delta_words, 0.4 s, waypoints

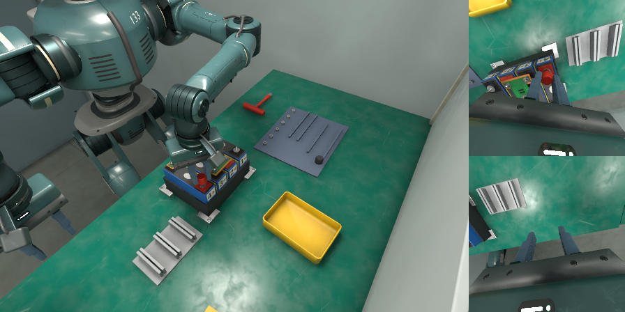R -335 434 210, 0 100 0, -59 0 -81, 46. L -98 492 392, -1 100 0, -92 -1 -40, 21. Base. Camera 1425, -3 73 68, 100 4 0

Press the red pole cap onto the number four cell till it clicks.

L down 10 close 21
